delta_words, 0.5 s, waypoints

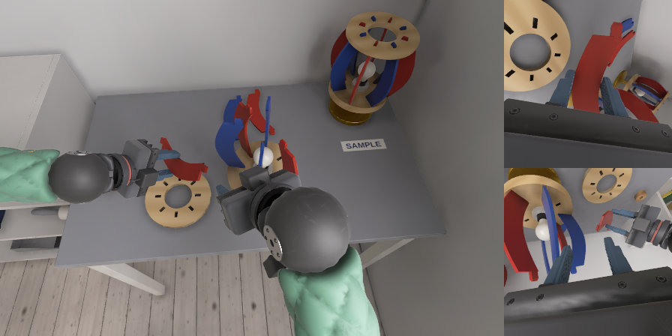R -24 437 221, -39 70 60, -88 -9 -46, 49. L -188 564 341, 48 69 54, 40 -72 57, 41. Base. Camera 697, 0 86 51, 100 0 0

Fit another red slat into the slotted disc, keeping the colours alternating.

R right 33 up 25 near 38 tipnear 8 ccw 19 tipleft 2 L right 60 up 14 near 117 ccw 25 tipright 23 close 6
